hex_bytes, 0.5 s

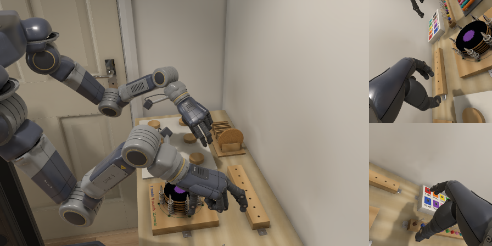R 60 526 510, 21 98 -1, 97 -21 -7, 96, tips 15 -12 123, 24 106 124, 6 107 125, -10 40 66, -21 39 60. L 42 554 844, 37 93 2, -44 15 89, 49, tips 15 -15 124, 24 -78 125, 6 -80 125, -10 -40 66, -21 -39 60. Base. Camera 704, -1 50 86, 100 3 0

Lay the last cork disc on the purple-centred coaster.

8048007FE8008008000008008008008008008008008008008008008008008008005BD9E687E90F6CFA36A798007A78008008578007FF866800800800800800800800800800800
